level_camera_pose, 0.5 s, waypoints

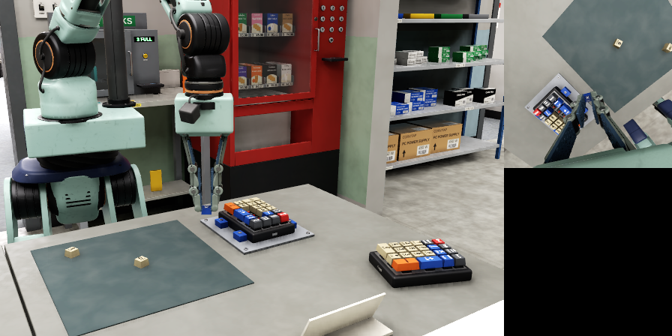R -79 309 856, 0 100 -1, -100 0 -7, 15. Camera 385, 0 28 96, 100 0 0
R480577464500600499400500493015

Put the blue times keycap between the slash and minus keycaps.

R502579469500600500414500450011
